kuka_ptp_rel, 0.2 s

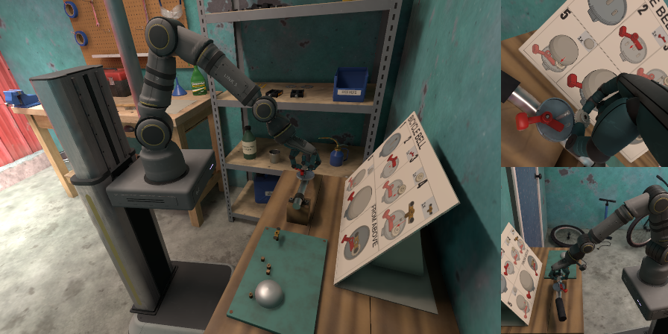R joints -20 14 -25 120 -5 9 15, 516 -25 112, 3 -1 -100, 98 -20 3, 7, tips 15 25 90, 15 52 92, 6 38 53. Torso joints 542. Base. Camera 479 -676 506, -16 85 -50, 99 15 -7

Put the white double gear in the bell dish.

PTP_REL {A1 -0.47, A2 0.58, A3 -0.47, A4 0.08, A5 -0.32, A6 -0.52, A7 0.41}
GRIP(0.0)
